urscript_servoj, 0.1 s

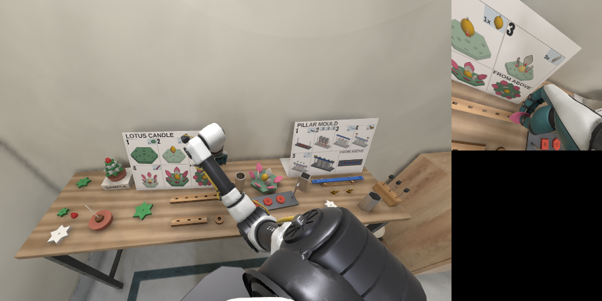R joints 21 15 106 1 -114 49, 447 -333 172, -19 26 -95, 59 -74 -32, 1, tips 15 38 124, 24 54 125, 6 54 126, -10 42 56, -22 41 51. Torso joints 460. Base. Head -42 42. Camera 54 -59 728, 55 -49 -67, -66 -75 0
servoj([0.3614, 0.2629, 1.8452, 0.0227, -1.9847, 0.8492])
rq_move(253)
set_thumb([0.015, 0.038, 0.124])
set_index([0.024, 0.054, 0.125])
set_middle([0.006, 0.054, 0.126])
set_ring([-0.010, 0.042, 0.056])
set_little([-0.022, 0.041, 0.051])
set_torso([0.460])
set_base([0.000, 0.000, 0.0000])
set_head([-0.7250, 0.7382])

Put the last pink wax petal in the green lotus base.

servoj([0.2170, 0.5156, 1.9616, 0.2820, -1.9589, 1.0957])
rq_move(255)
set_thumb([0.016, 0.053, 0.119])
set_index([0.023, 0.048, 0.123])
set_middle([0.006, 0.045, 0.122])
set_little([-0.021, 0.041, 0.051])
set_base([0.000, 0.000, 0.0005])
set_head([-0.7222, 0.7384])
